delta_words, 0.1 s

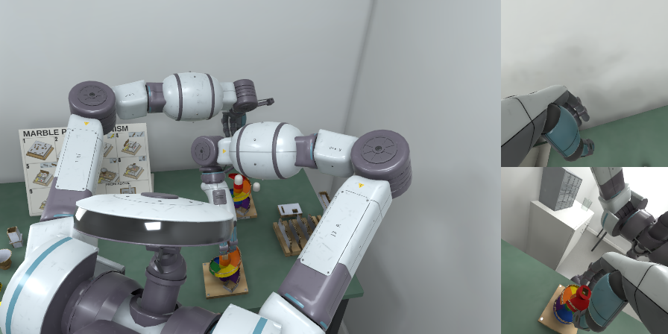R -33 810 745, 2 100 4, 18 3 -98, 55, tips 22 19 153, 34 95 155, 9 94 155. L -25 768 1210, 0 100 -1, 43 -1 -90, 39, tips 21 -28 153, 33 -88 155, 9 -88 155. Base. Camera 979, 3 60 80, 100 -5 0

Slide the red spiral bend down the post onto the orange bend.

R left 4 cw 2 tipleft 1 close 15t501512499i499494499m500494499 L right 0 open 1t500500500i500500500m500500500 B500500500
